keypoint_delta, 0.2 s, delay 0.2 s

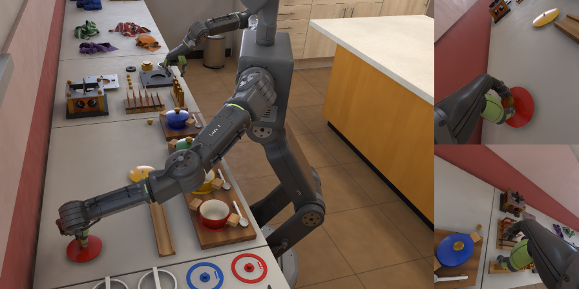R -153 708 1590, 1 100 -1, -100 1 10, 42, tips 15 18 124, 23 75 125, 6 76 125, -10 40 66, -22 39 60. L -360 889 785, 0 100 0, 50 0 -87, 20, tips 16 -28 124, 23 -63 125, 6 -62 125, -10 -43 56, -22 -42 51. Base. Camera 936, 2 56 83, 100 -4 0

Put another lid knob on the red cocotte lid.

R499500500505500499496500500t500500500i500501500m500501500r500500500l500500500 L499503499518499494487500500t500506500i500492500m500493500r500501501l501501501 B500500500
